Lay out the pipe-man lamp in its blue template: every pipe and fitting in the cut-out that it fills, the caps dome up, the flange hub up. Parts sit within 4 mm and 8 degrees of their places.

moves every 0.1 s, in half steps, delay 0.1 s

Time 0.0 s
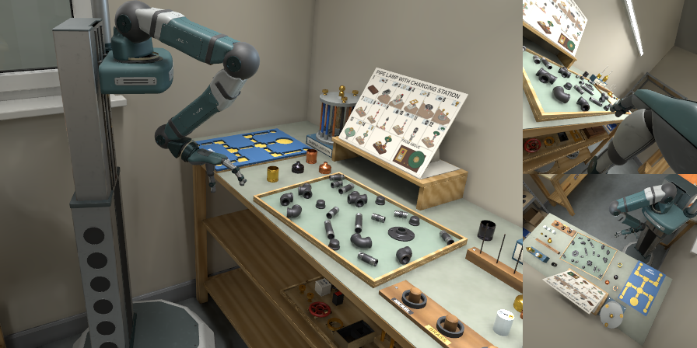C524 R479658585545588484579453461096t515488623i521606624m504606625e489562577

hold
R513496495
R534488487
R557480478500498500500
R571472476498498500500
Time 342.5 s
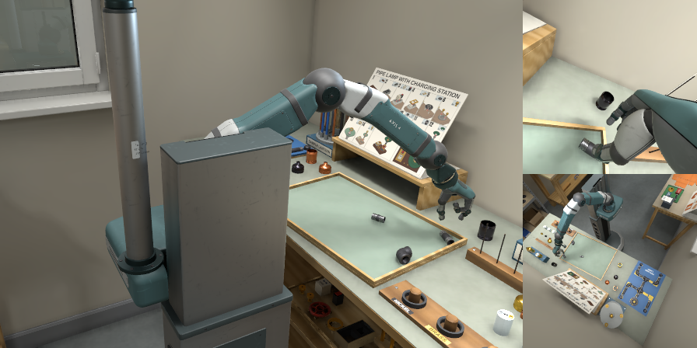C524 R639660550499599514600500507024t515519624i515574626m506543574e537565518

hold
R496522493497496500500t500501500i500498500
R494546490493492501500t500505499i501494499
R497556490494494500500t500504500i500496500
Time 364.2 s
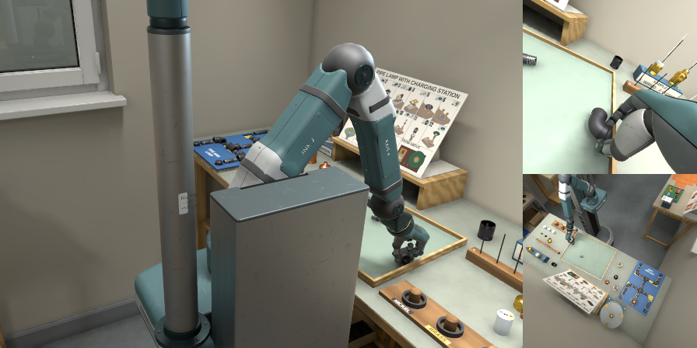C524 R600675519495598519597500526013t515527624i515566625m507544566e542545479

R500454503i503482495m500500497
R499438511500498500500
R497442537503494500500
R494458569503490500500
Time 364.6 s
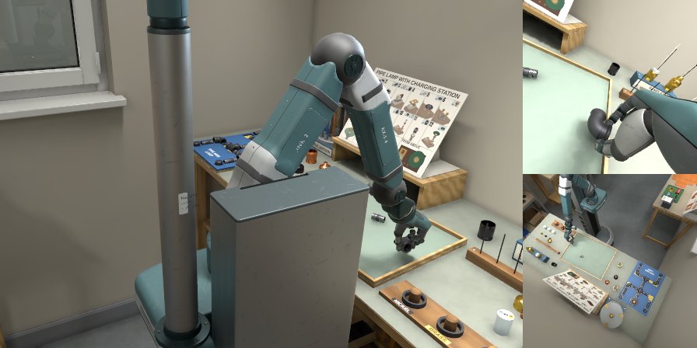C524 R600665520495598519596500527013t515528624i516566626m507544563e536540476

R493478593504486502500
R492490604504486502500
R491498609504486502500
R489500610504486502500
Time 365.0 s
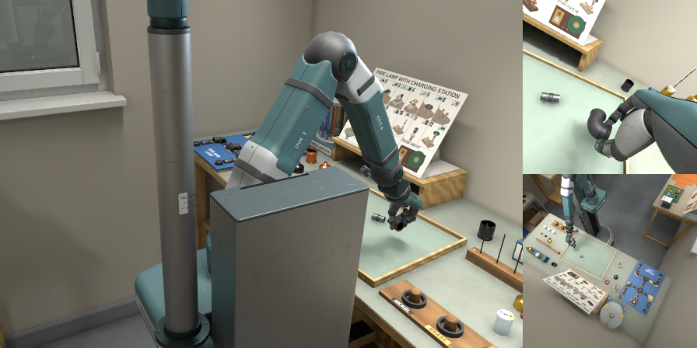C524 R598660539492598520593500536013t515528624i516566626m507544563e533540480

R488500605506488500500
R489498597506490500500
R490498586504492502500
R492500576504494502500
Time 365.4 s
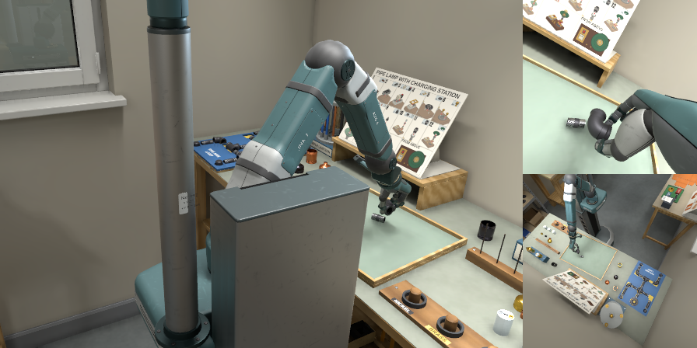C524 R596660561489597522590500544013t515528624i516566626m507544563e534546490

R495500555503494500500
R497498527t503518495m500501499
hold
hold
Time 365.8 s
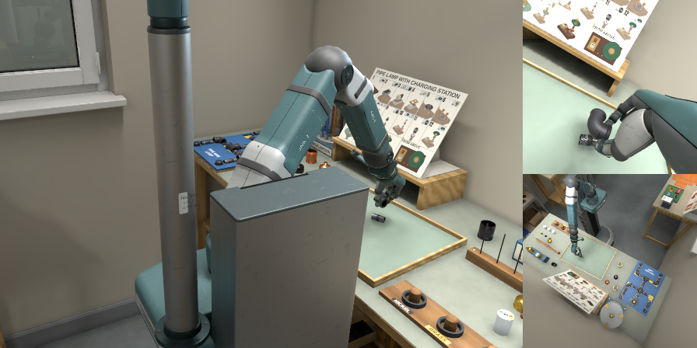C524 R595660570488597523588500547013t515527624i516566626m507545563e535549495

R498500501
hold
hold
B502500500
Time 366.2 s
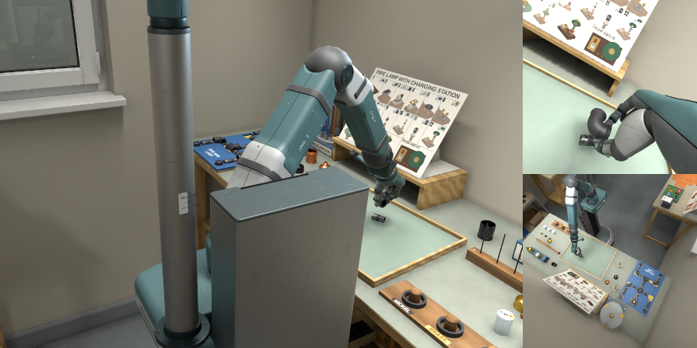C524 R595660570488597523588500547013t516527624i516566626m507545562e535549495

B507500500
B514500500
B521500500
B526500500
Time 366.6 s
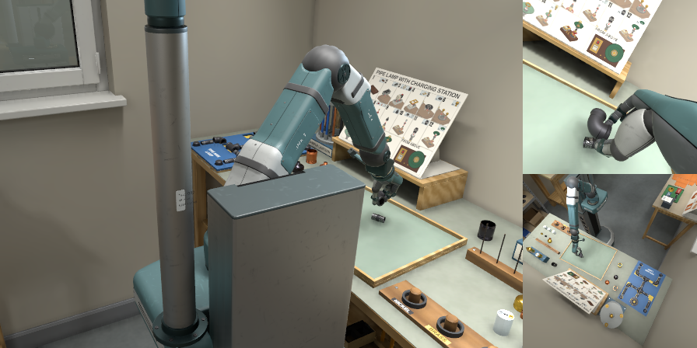C524 R593660573488596523588500547013t516527624i516566626m507545562e533549497

B531500500
B537500500
B542500500
B547500500
